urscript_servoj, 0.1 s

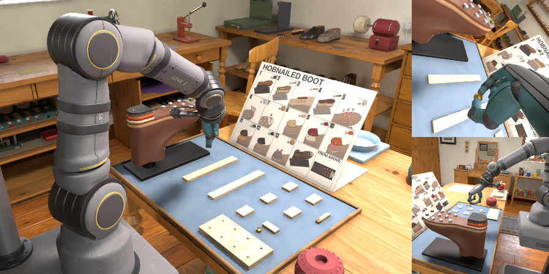R joints -17 1 -7 122 38 29 -58, 447 128 154, 0 0 -100, 78 62 0, 3, tips 15 28 90, 15 49 91, 5 38 54. Torso joints 501. Base. Camera -140 -553 609, 58 69 -43, 76 -64 -1
servoj([-0.2888, 0.0129, -0.1258, 2.1377, 0.6598, 0.4994, -1.0197])
rq_move(245)
set_thumb([0.015, 0.028, 0.090])
set_index([0.015, 0.049, 0.091])
set_middle([0.005, 0.038, 0.054])
set_torso([0.501])
set_base([0.000, 0.000, 0.0000])

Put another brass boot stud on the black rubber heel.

servoj([-0.3751, -0.0718, -0.0124, 2.0882, 0.4159, 0.5482, -0.6586])
rq_move(255)
set_thumb([0.015, 0.031, 0.089])
set_index([0.016, 0.046, 0.090])
set_base([0.000, 0.000, 0.0001])
